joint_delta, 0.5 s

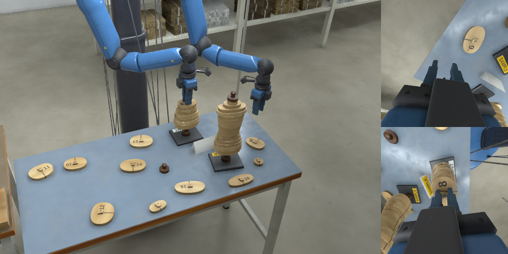R joints -52 12 97 0 -109 142, 342 119 204, 0 0 -100, -100 1 0, 17. L joints 34 9 86 0 -95 -7, 423 444 121, 0 0 -100, 44 -90 0, 34. Torso joints 781. Base. Camera 1633 -470 1166, -71 34 -62, 41 91 3

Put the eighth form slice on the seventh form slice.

R500499494499507500515 B500500500
